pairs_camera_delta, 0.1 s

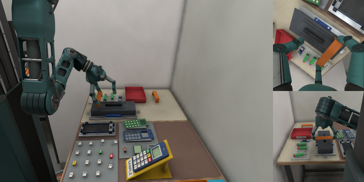R -164 20 807, 29 83 48, -95 30 4, 101, tips 0 -52 153, 54 31 152, -54 31 152. Base. Camera 496, 5 -88 -46

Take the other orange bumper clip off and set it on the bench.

position x=+39 y=-12 z=+21 rotation rx=-0.1 ry=+0.1 rz=-0.1 grip=-15 thumb thumb_x=+0 thumb_y=+0 thumb_z=+0 index index_x=-44 index_y=-26 index_z=-10 middle middle_x=+44 middle_y=-25 middle_z=-10 | base forward=+0 left=+0 turn_left=+0.0
